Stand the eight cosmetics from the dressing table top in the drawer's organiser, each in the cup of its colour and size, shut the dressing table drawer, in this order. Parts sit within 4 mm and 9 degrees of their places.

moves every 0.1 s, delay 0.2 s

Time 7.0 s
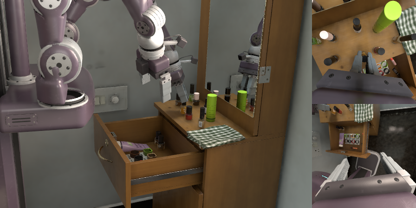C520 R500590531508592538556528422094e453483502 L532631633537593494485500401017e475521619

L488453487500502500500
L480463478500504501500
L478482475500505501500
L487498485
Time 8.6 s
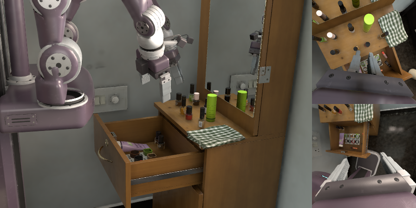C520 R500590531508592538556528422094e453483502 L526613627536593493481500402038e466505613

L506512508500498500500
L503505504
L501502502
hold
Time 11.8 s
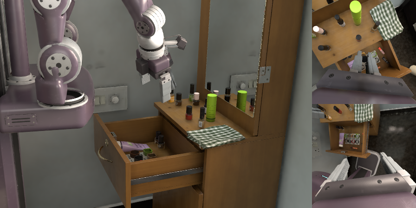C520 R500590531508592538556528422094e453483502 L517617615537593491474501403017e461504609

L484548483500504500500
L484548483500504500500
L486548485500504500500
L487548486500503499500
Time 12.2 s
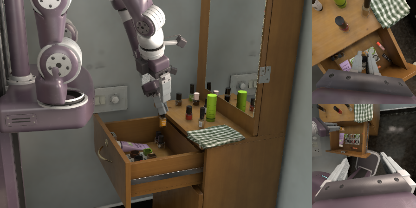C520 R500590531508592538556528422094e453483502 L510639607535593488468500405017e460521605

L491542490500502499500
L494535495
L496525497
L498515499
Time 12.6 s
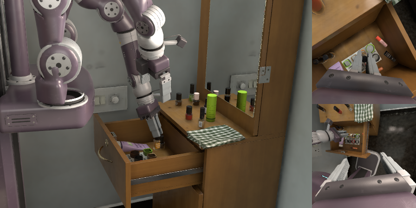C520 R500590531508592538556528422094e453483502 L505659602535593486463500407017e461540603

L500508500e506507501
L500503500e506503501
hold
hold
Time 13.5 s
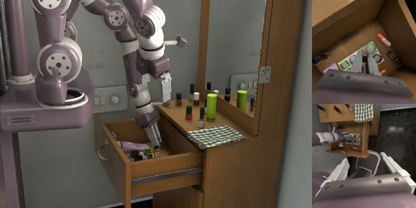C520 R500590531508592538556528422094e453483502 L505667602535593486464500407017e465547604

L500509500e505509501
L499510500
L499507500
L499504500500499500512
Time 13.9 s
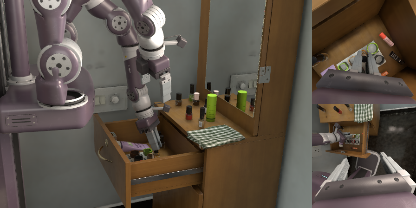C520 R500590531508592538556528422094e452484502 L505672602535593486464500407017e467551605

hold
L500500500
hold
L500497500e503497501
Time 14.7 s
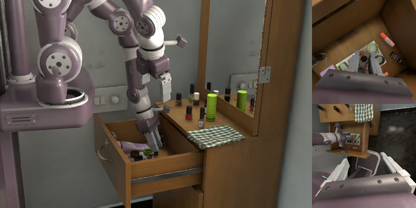C520 R500590531507592538556528422094e453483502 L505671602535593487464500407030e468551605

L514451499500506500500
L517451498500510500500
L520452497500510500500
L521453498499510501500
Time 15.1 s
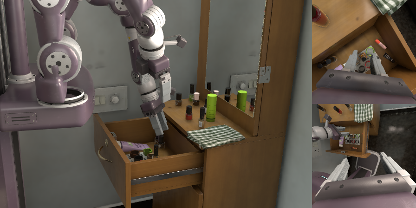C520 R500590531508592538556528422094e453483502 L510651602535593485459501409040e470534605

L523454498499510501500
L526455498500510500500
L531460497500512500500
L535466497499515500500
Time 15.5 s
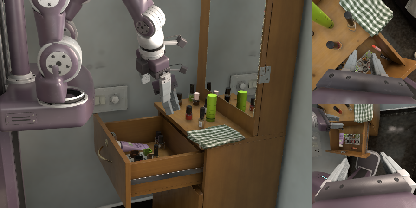C520 R500590531508592538556528422094e453483502 L520630601532593480445500416040e475515606

L537478497499516500500
L537489498500516500500
L532498499500514500500
L523505499500510500500
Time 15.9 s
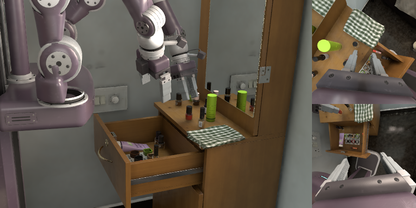C520 R500590531508592538556528422094e453483502 L536618599526593473428500431040e480509606

L514508499500506499500
L507509499
L502506499
L501503500
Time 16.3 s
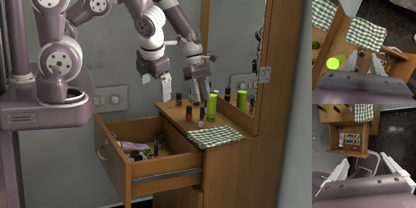C520 R500590531508592538556528422094e453483502 L545621599522593470419500441040e486517607

hold
hold
hold
L499508501500501500500
L499516502
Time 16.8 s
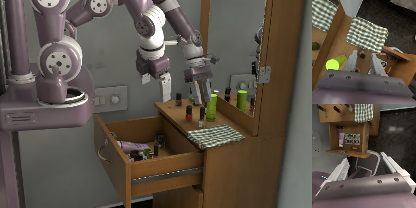C520 R500590531508592538556528422094e453483502 L546622599522593470419500441040e487519607

L500520501
L500519500
L499516500
L499511500
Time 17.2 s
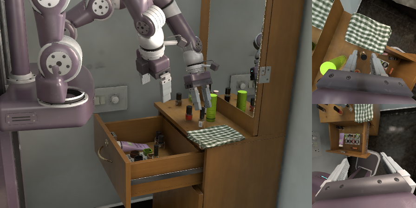C520 R500590531508592538556528422094e453483502 L546630600522593469419500442040e489523608

L499505500
hold
hold
L499499500500500500460
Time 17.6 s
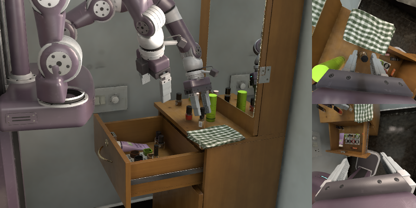C520 R500590531508592538556528422094e453483502 L546634600522593470419500441040e491527608

hold
hold
hold
L498493500
L496483500
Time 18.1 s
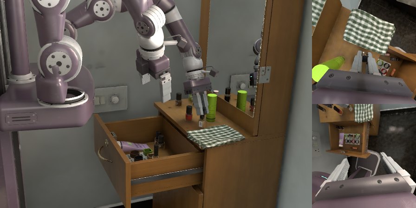C520 R500590531508592538556528422094e453483502 L546634600522593470419500441017e491527608

L491476502500498500500
L484475504500494500500
L477481505500489500500
L474489507500485500500
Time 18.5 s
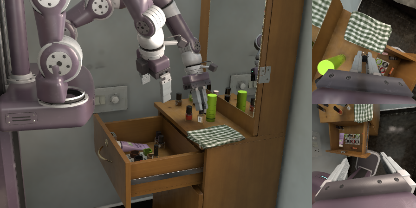C520 R500590531508592538556528422094e453483502 L545628600523593470420500440017e488521608

L471496508500482501500
L467501509500482501500
L465505510500482500500
L464507510500482500500
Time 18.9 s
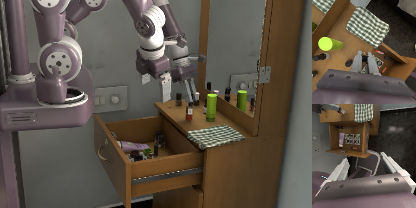C520 R500590531508592538556528422094e453483502 L534623603529593475435500424017e481511608

L463510510500482501500
L463513509500482501500
L466516509501482501500
L468520508501482501500
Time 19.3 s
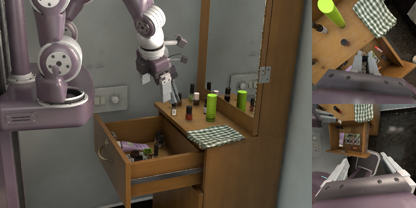C520 R500590531507592538556528422094e453483502 L518626608535592484458500409017e472509609

L472527507500484501500
L477536505500489500500
L483544503500494500500
L490549502e503545503
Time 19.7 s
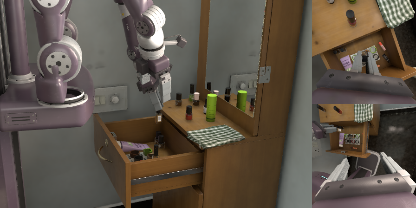C520 R500590531508592538556528422094e453483502 L505635612537593493483500401017e462517608

Re498502500 L495547500e511543504
L497542499e515538505
Re503498500 L498531499e513528504
L498521499e509519502
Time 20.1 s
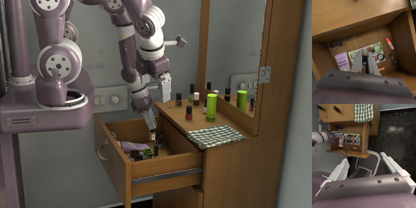C520 R500590531508592538556528422094e452484502 L500656613537593495488499401017e463536609

L499510500e507510501
L499505500e505505501
L499502499e504502500
hold
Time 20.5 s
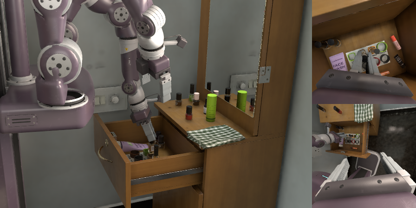C520 R500591531508592538556528422094e452484502 L500666613537593496489500401017e467545611

hold
hold
L500502501
L501505502
L500507501
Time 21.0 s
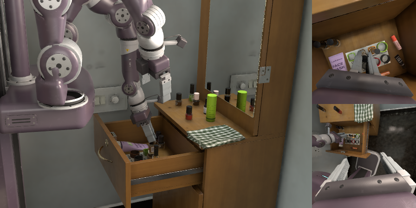C520 R500590531508592538556528422094e452484502 L500667612537593495488500401017e468545611

L499508500
L499509499
L499510499
L500508500
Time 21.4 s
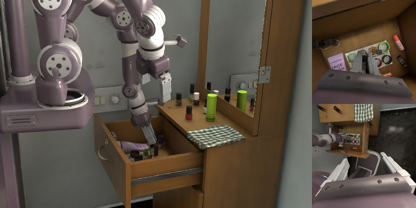C520 R500590531508592538556528422094e452484502 L501670613537593495488500401017e469549612

L500505500500500500512
hold
hold
hold
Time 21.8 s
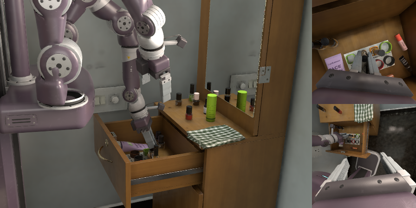C520 R500590531508592538556528422094e452484502 L501674613537593495488499401029e469553612

L499497500
L499488500
L500477500
L501464501
L501454503500500500516
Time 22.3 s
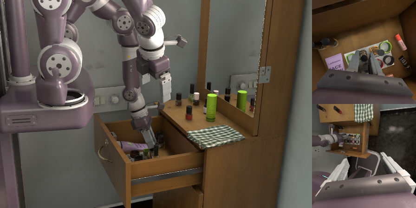C520 R500590531508592538556528422094e452484502 L500672613537593495488500401029e469550612

L504450508
L508451513500499500500
L513454520500498500500
L516458526500497499500
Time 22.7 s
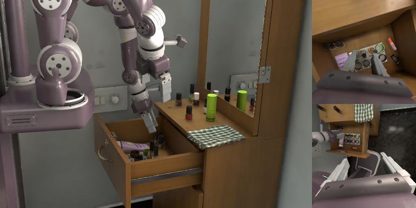C520 R500590531508592538556528422094e452484502 L501654615538593496488500401045e465533611

L519462532500497499500
L521466536500497499500
L523472539500496499500
L525476542500496499500
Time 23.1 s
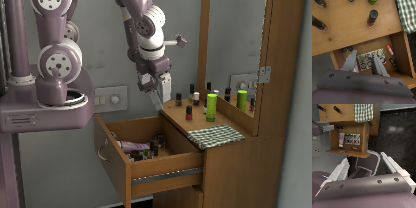C520 R500590531508592538556528422094e452484502 L508635626539592497492500400045e465516617

L526484543500496499500
L526491543500496498500
L524498541500496498500
L519504533500497498500
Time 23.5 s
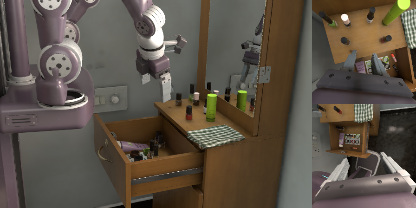C520 R500590531508592538556528422094e452484502 L519625644540592499498500400045e470510627

L513507521501498498500
L507508510
L503505504
L501502501
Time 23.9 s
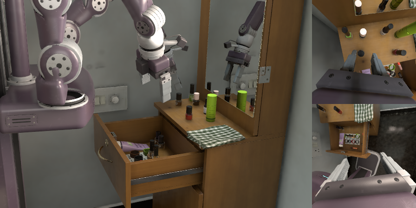C520 R500590531508592538556528422094e452484502 L527627658542591500502499400045e472517634

hold
hold
hold
hold
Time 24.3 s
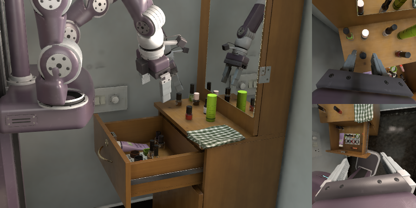C520 R500590531508592538556528422094e452484502 L528628659542591501503500400045e473519635

L500507499
L501515499
L501519500
L500519500
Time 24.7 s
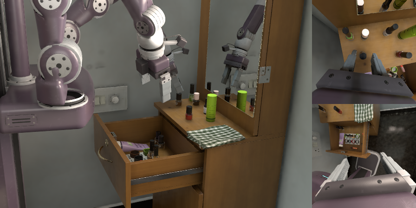C520 R500590531508592538556528422094e452484502 L528631659542591501502500400045e474520635

L499514500
L498510499
L499504499
hold
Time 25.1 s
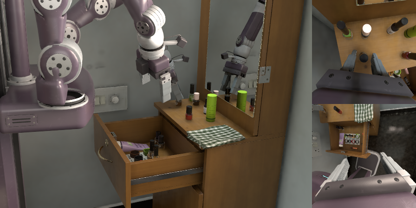C520 R500590531508592538556528422094e452484502 L528639660542591501502500400045e476526637

hold
L500499500500500500460
L500499500500500500460
L499499499500500500469
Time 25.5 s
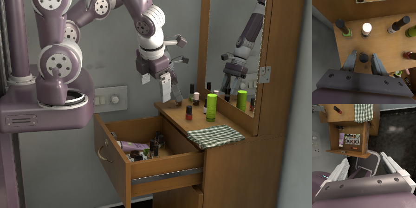C520 R500590531508592538556528422094e452484502 L528639659542591501502500400045e477527637

hold
L499497499
L498489498
L495480496
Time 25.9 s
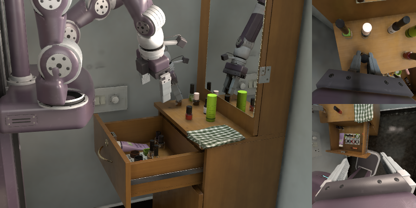C520 R500590531508592538556528422094e452484502 L528639659542591501503500400023e477528637

L486474487500501500500
L476475477500503500500
L468485470500504500500
L463497467500505501500
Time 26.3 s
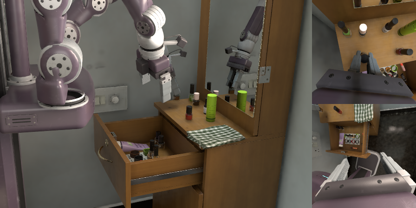C520 R500590531508592538556528422094e452484502 L524631656543590501501500400023e474520635

L461506465499505501500
L462513465499504500500
L464518468500504500500
Re500499500 L465522469500504501500e493514493
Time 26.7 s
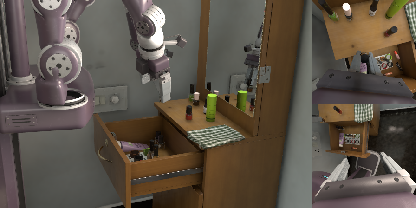C520 R500590531508592538556528422094e452484502 L509630642543590498495500400023e466513629

L467526470499504501500
L470529472500504500500
L472533475500503500500
L475537478500503500500
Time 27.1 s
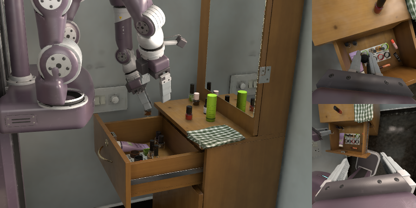C520 R500590531508592538556528422094e453484502 L494641628542591495489500401023e462519625

L481541483
L485543488500501500500
L491537493
L495531496
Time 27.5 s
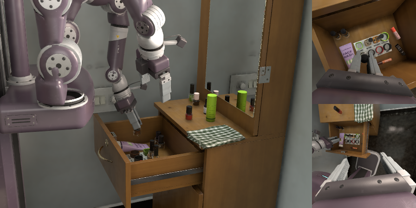C520 R500590531508592538556528422094e453484502 L485659620542591494485500401023e463535625

L497521498
L499512499
L500506500
L500502500
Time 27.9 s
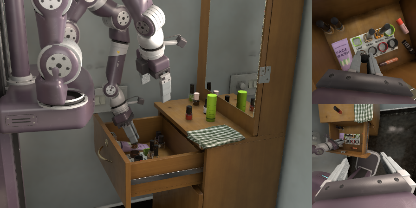C520 R500590531508592538556528422094e452484502 L483672618542591493485500401023e465550626

L499500500
hold
hold
L501502501
L502504503
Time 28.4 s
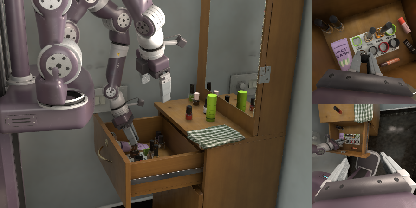C520 R500590531508592538556528422094e453484502 L483673618542591494485500401023e465552627

L501506502
L499507500
L499509500
L500510500
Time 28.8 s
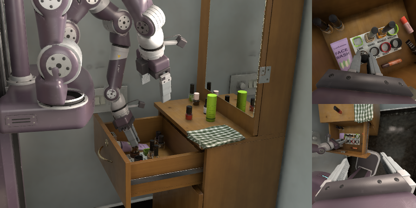C520 R500590531508592538556528422094e453484502 L483675619542591493485500401023e465554627

L500508500
L499504499500500500512
L499501499
hold
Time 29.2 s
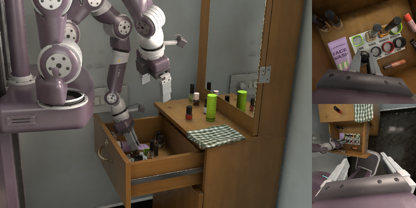C520 R500590531508592538556528422094e453484502 L483679619542591493485500401025e465558628

hold
L500498500
L500490500
L500479500
L501466500
